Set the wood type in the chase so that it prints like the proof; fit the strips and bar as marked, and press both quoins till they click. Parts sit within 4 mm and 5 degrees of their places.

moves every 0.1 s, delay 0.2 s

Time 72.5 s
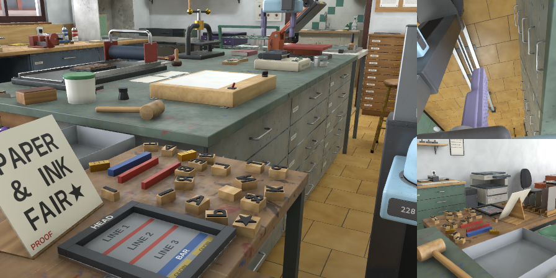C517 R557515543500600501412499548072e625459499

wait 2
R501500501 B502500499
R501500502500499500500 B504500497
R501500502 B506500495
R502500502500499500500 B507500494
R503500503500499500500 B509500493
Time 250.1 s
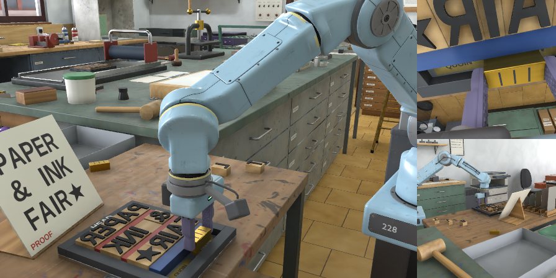C517 R494587392500600500547500588049e561499418

R505499509
hold
R501499502
hold
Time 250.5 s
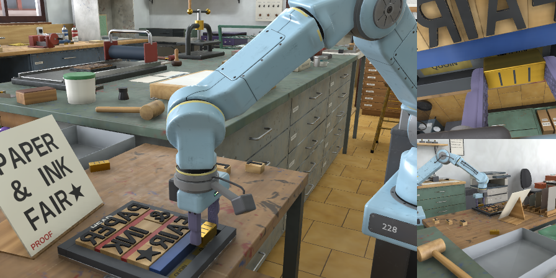C517 R496587395500600499547501588049e562496420

R500500500
hold
R499501500
R499502500500500499500
R499503500
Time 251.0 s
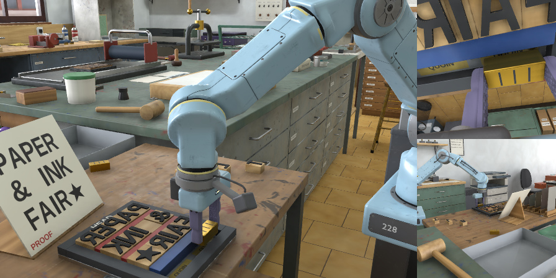C517 R496587396500600500547500588049e562495420

R500505500
R501507500
R501508500
R500509500
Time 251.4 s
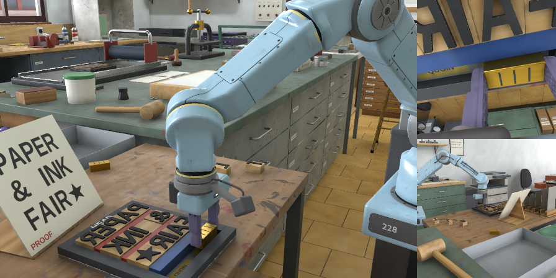C517 R496589396501600500547500588049e561496420

R500509500
R500511500
R500514500
R500517500
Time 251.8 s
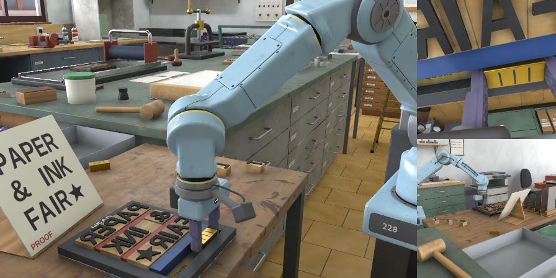C517 R496591396501600500547500588049e561498419

R500519501
R500520500
hold
hold
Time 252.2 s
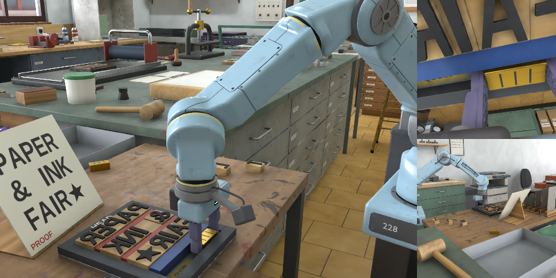C517 R496592396501600501547499588050e560498419

hold
R500510500
R500507500
R500503500
R500500500499500500510
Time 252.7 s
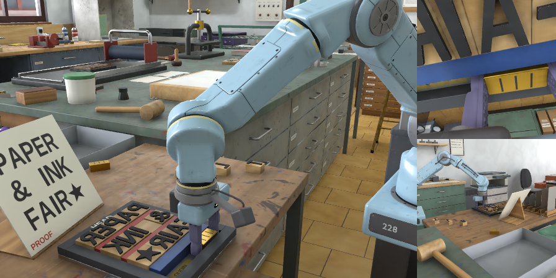C517 R496593396501600500547499588049e560499419

R500500500499500500503
R500499499
R500493500
R499486500
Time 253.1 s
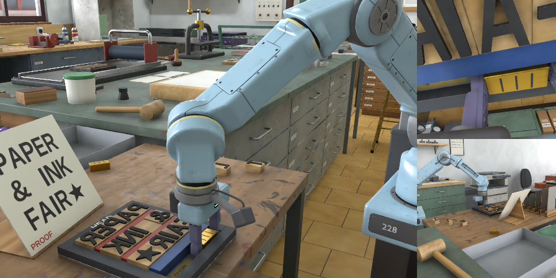C517 R496593396501600500547500588052e560498419

R498478503500498500500
R495475507500494499509
R489480520500486497500
R481490534500477495500
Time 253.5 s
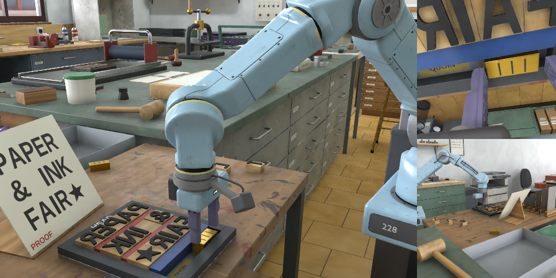C517 R495585397501600500545500589052e562496421

R475498545500469494500
R471500551501464494500
R470500553502462494500
R470501553502462494500
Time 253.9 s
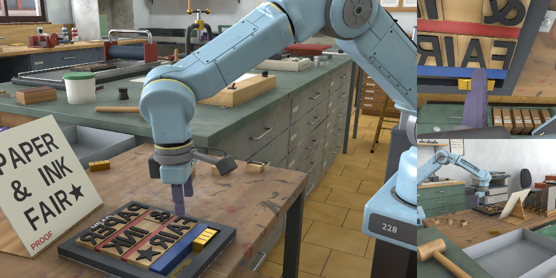C517 R487581412508600502509497600061e555497430

R470501554503462495500
R470501554504463496500
R470500554505462497500
R470501554506462497500
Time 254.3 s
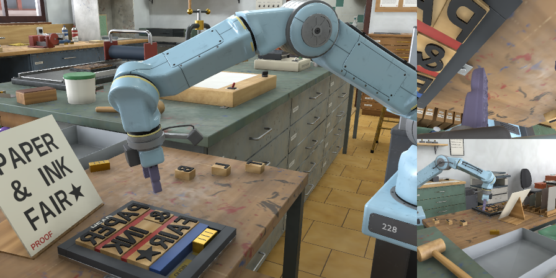C517 R473581435512598513454494589061e544506443

R471501554506462498500
R470501554506462499500
R470500553506463500500
R469501553507463501500
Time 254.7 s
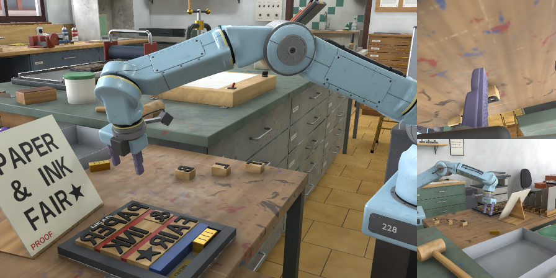C517 R460581459505596527414491550061e537515452

R469500554506462503500
R471500553505463503500
R473500548505466504500
R476502539504471504500
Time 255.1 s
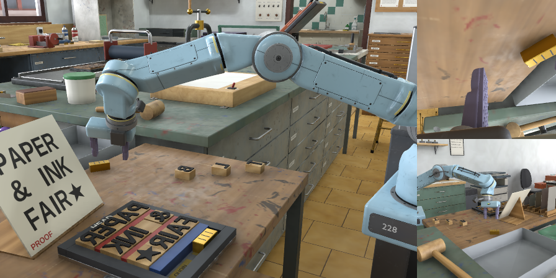C517 R447581482487593534401487496061e534521463

R483503527503480503500
R490506516501489502500
R495504505500495502500
hold
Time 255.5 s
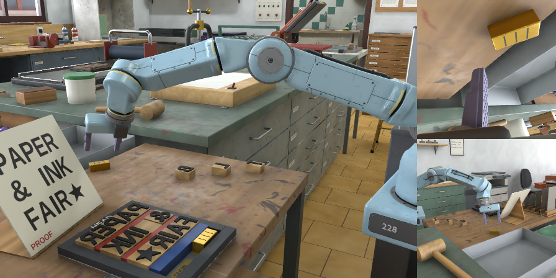C517 R438582497472591531409486460061e533524475

hold
R500500499500500500500
hold
R499501499
R497504498
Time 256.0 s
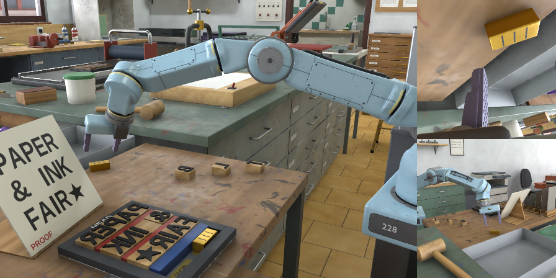C517 R437583498470590531411484458061e533525477

R495510497
R495517497500499500500
R496519498
R499517500
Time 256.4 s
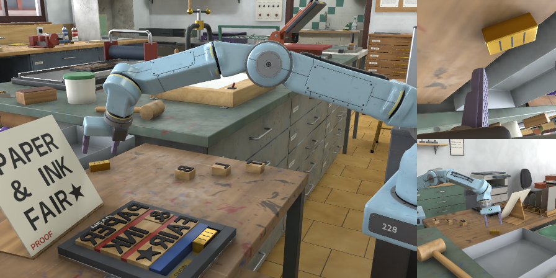C517 R436585497470590531411484458061e532527476

R499512500
R499508500
R498505499500500500480
hold
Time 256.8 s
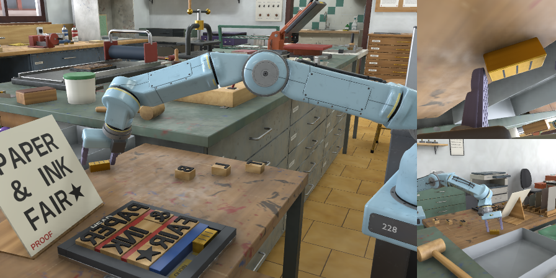C517 R435592497469590530411484457061e531532476

hold
hold
hold
hold
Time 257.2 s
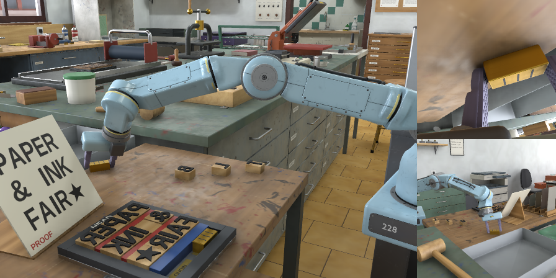C517 R435593496469590530411484457052e530533476

R500497500
R500491500
R501481497
R504473493500499500500
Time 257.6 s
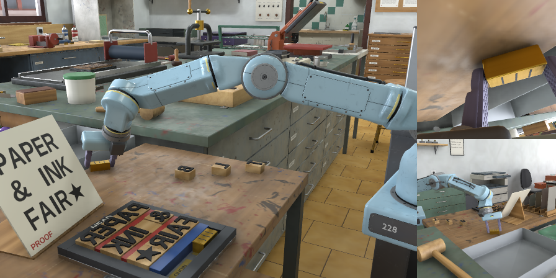C517 R435593496469590530411484457050e531533476

R509475482500497500500
R516483469500495500500
R522492458500493500500e517457488
R526496450500492500500
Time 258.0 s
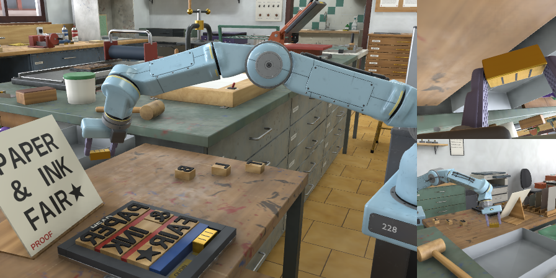C517 R437583493469590530412484455050e533524474

R528499447500491500500
R529499444500491500500
R529500446500491499500
R530500445499491499500
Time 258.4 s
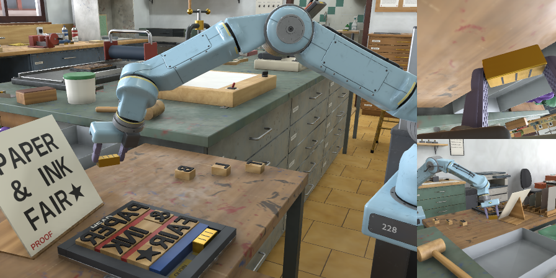C517 R448581472465590526418484445050e541507467

R530500445499491500500
R529499446500491500500
R529500445500490500500
R529500445500490500500
